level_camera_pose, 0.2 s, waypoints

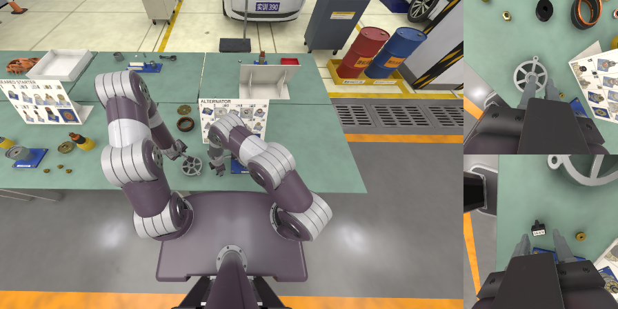R -75 855 352, 0 100 1, -44 -1 90, 48. L -271 729 400, -8 92 37, 68 -22 70, 22. Base. Head 0 62. Camera 918, 0 88 47, 100 0 0
R481714338500600501456499590048 L432682350492592537568478570022 B500500500 E500500

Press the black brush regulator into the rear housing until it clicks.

L433682350
